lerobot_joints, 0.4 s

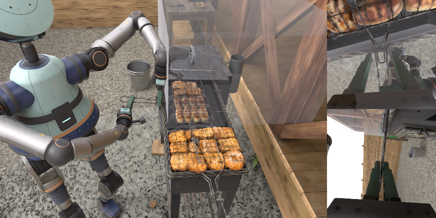R joints 72 -20 -118 72 30 35 -47, 155 330 992, -57 82 0, 0 0 -100, 7. L joints 27 108 -32 127 -76 80 61, 273 401 1005, -7 -3 -100, 57 -82 -1, 44. Torso joints 383. Camera 897 -269 1744, -50 56 -66, 75 66 0
{"right_j1.pos": 71.7, "right_j2.pos": -20.0, "right_j3.pos": -117.7, "right_j4.pos": 72.1, "right_j5.pos": 29.9, "right_j6.pos": 35.3, "right_j7.pos": -46.7, "right_grip.pos": 8, "left_j1.pos": 26.6, "left_j2.pos": 108.1, "left_j3.pos": -31.6, "left_j4.pos": 126.6, "left_j5.pos": -75.7, "left_j6.pos": 80.0, "left_j7.pos": 60.7, "left_grip.pos": 55, "t1.pos": 383.2}

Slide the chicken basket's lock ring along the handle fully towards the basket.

{"right_j1.pos": 72.0, "right_j2.pos": -19.0, "right_j3.pos": -117.7, "right_j4.pos": 72.9, "right_j5.pos": 29.7, "right_j6.pos": 35.5, "right_j7.pos": -46.7, "right_grip.pos": 29, "left_j1.pos": 28.6, "left_j2.pos": 106.2, "left_j3.pos": -21.0, "left_j4.pos": 125.7, "left_j5.pos": -71.3, "left_j6.pos": 87.0, "left_j7.pos": 56.4, "left_grip.pos": 63, "t1.pos": 383.2}
